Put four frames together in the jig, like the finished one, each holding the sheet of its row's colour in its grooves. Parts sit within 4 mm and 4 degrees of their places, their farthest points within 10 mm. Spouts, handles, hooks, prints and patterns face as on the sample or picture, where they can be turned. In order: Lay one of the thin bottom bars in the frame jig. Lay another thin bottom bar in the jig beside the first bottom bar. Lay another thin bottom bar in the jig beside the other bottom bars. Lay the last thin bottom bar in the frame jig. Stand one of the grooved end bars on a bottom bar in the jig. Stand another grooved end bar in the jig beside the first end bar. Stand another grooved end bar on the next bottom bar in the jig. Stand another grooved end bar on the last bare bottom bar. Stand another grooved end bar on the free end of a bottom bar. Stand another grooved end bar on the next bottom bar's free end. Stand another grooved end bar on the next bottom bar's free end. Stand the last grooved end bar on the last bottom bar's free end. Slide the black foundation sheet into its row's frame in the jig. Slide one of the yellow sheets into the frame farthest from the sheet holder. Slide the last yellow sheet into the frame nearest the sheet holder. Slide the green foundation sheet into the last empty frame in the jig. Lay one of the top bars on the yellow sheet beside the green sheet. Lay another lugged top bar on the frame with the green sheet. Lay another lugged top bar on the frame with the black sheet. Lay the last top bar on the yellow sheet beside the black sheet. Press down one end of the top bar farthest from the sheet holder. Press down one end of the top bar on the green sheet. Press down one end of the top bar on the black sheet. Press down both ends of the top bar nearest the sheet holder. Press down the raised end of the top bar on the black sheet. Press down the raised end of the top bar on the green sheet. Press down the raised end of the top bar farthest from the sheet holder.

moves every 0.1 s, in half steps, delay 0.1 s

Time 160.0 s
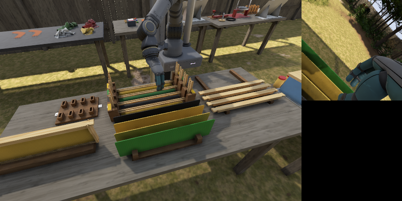C543 R503585363503599488524488404025t513521605i518558605m504558605e527516459

R500596498
R502614498
R500616498
R502600500
R502576500
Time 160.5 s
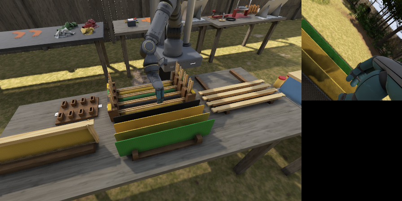C543 R504604363503599488524488404025t513521605i518558605m504558605e524521454

R500546502
hold
hold
hold
hold
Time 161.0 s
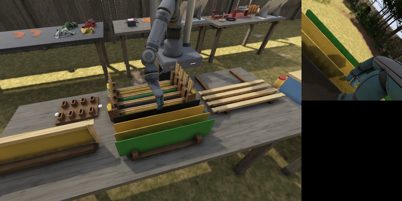C543 R504612363503599488524488404025t513521605i518558605m504558605e522524451

hold
Re525504491
Re545508481
Re561514475
R500498498e568520472
Re572528471
Re574534469
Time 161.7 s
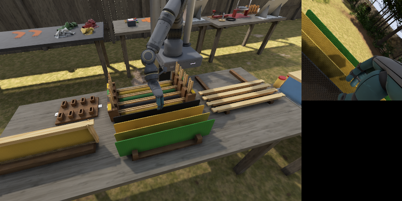C543 R504612363503599489524488404025t513521605i518558605m504558605e530526447

Re576542470
Re577552468
Re577564468
Re574574469
Re570584470
